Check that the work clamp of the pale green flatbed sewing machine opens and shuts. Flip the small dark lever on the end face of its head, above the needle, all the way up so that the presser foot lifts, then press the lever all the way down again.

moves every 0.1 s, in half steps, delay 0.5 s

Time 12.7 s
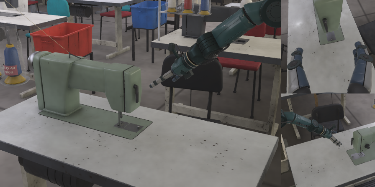C522 R518610553441568543563506577106t500436622i510563623m490563623e594540506

hold
hold
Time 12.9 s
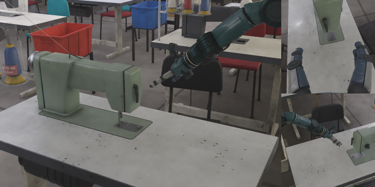C522 R518610553441568543563506577106t500436622i510563623m490563623e594540506

hold
hold
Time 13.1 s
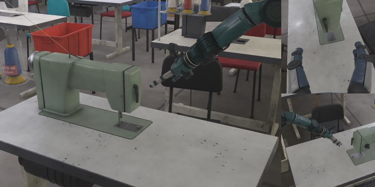C522 R518610553441568543563506577106t500436622i510563623m490563623e594540506

done
